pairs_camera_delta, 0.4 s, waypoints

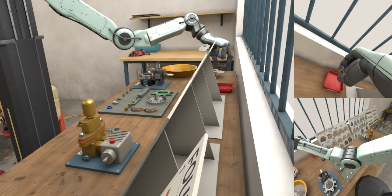R 369 -164 1151, 20 95 22, 81 -3 -59, 15, tips 20 38 149, 31 72 150, 8 72 150, -14 51 68. Base. Camera 363, -7 -95 -32

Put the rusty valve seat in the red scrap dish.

position x=+10 y=+45 z=-1 rotation rx=+1.1 ry=+2.5 rz=+1.9 grip=-15 thumb thumb_x=+0 thumb_y=+12 thumb_z=-3 index index_x=-1 index_y=-5 index_z=-2 middle middle_x=-1 middle_y=-6 middle_z=-3 ring ring_x=+0 ring_y=-1 ring_z=+1 | base forward=+0 left=+0 turn_left=+0.0
